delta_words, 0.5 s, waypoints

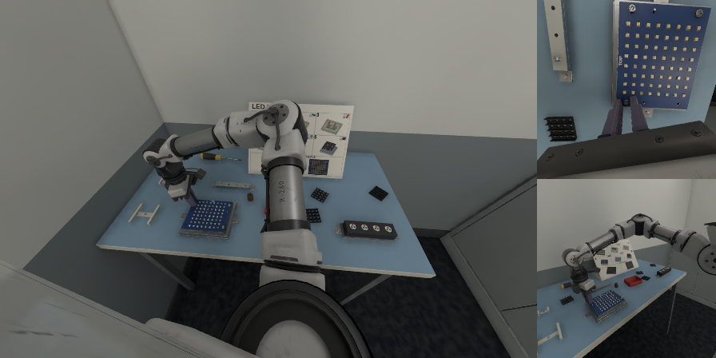R -279 537 400, 12 99 -1, 20 -3 -98, 15. Base. Camera 578, 0 72 69, 100 0 0

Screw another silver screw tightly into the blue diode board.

R right 1 tipnear 8 ccw 62 B500500500
